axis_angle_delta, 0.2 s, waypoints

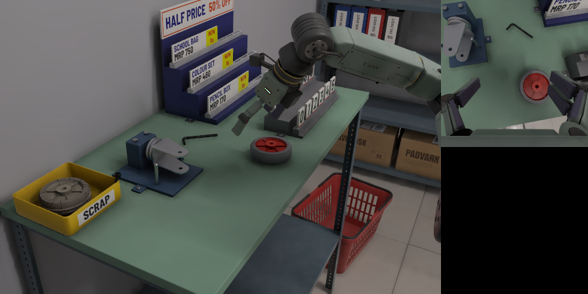R 576 -331 111, 42 -28 -86, -56 -83 0, 120. Base. Camera 563 602 559, 8 -87 -48, -100 -9 0

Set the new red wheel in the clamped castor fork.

position: -4.2 -2.2 -1.2; rotation: 0.20 0.40 -0.89 1.1
base: 0.0 0.0 0.0
